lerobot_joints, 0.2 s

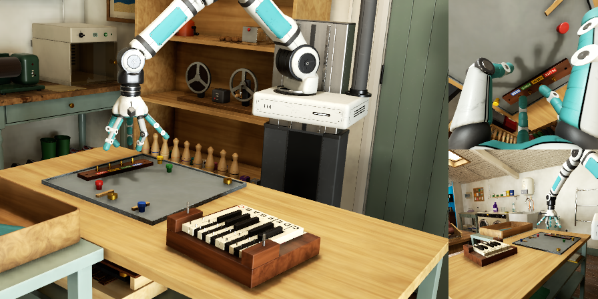R joints 38 38 96 1 46 66, 507 -351 919, 1 1 -100, -26 -96 -1, 64, tips 0 -40 147, 113 -37 129, 24 32 147, -24 32 147, -113 -36 129. Torso joints 703. Base. Camera 1815 628 1358, -86 -43 -26, -46 89 5
{"j1.pos": 38.4, "j2.pos": 38.1, "j3.pos": 96.0, "j4.pos": 0.8, "j5.pos": 45.7, "j6.pos": 66.3, "grip.pos": 41, "thumb_x.pos": 0.0, "thumb_y.pos": -40.0, "thumb_z.pos": 146.6, "index_x.pos": 112.6, "index_y.pos": -36.5, "index_z.pos": 129.2, "middle_x.pos": 23.8, "middle_y.pos": 32.2, "middle_z.pos": 146.6, "ring_x.pos": -23.8, "ring_y.pos": 32.2, "ring_z.pos": 146.8, "little_x.pos": -112.9, "little_y.pos": -36.4, "little_z.pos": 129.2, "t1.pos": 703.3, "forward.pos": 0.0, "left.pos": 0.0, "turn_left.pos": 0.0}

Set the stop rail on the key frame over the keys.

{"j1.pos": 42.9, "j2.pos": 41.5, "j3.pos": 93.0, "j4.pos": 0.2, "j5.pos": 45.3, "j6.pos": 61.9, "grip.pos": 40, "thumb_x.pos": 0.0, "thumb_y.pos": -40.1, "thumb_z.pos": 146.6, "index_x.pos": 112.7, "index_y.pos": -36.4, "index_z.pos": 129.1, "middle_x.pos": 23.9, "middle_y.pos": 32.2, "middle_z.pos": 146.5, "ring_x.pos": -24.0, "ring_y.pos": 32.3, "ring_z.pos": 146.7, "little_x.pos": -113.0, "little_y.pos": -36.4, "little_z.pos": 129.5, "t1.pos": 703.3, "forward.pos": -0.1, "left.pos": -0.2, "turn_left.pos": 0.0}
